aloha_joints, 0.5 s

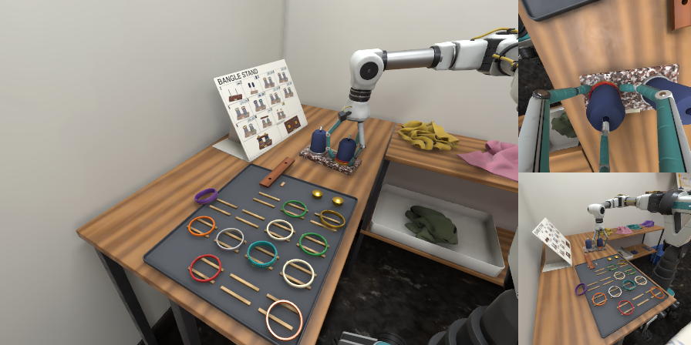R joints 93 89 -93 113 -93 83 -111, 408 -413 35, 0 0 -100, 71 -71 0, 65, tips 0 -38 199, 34 20 199, -34 19 199. Torso joints 249. Camera 270 389 485, 42 -71 -56, -85 -52 1
[1.619, 1.550, -1.614, 1.976, -1.627, 1.454, -1.929, 0.37, 0.000, -0.038, 0.199, 0.034, 0.020, 0.199, -0.034, 0.019, 0.199, 0.249]

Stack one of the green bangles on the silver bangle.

[1.641, 1.554, -1.587, 1.980, -1.607, 1.500, -1.929, 0.42, 0.000, -0.043, 0.200, 0.037, 0.022, 0.199, -0.038, 0.021, 0.199, 0.249]
